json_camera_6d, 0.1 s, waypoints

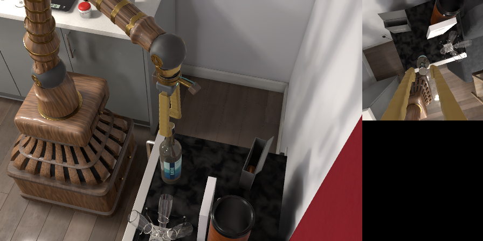R -35 4 1407, 0 58 81, -40 75 -53, 55. Camera 1516, 1 -58 -81
{"arm": {"position": [-0.035, 0.004, 1.407], "rotation": [0.917, 0.326, -0.229, -0.398, 0.745, -0.535], "gripper": 0.055}}

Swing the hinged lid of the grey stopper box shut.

{"arm": {"position": [-0.012, -0.011, 1.384], "rotation": [0.917, 0.325, -0.230, -0.398, 0.744, -0.536], "gripper": 0.015}}
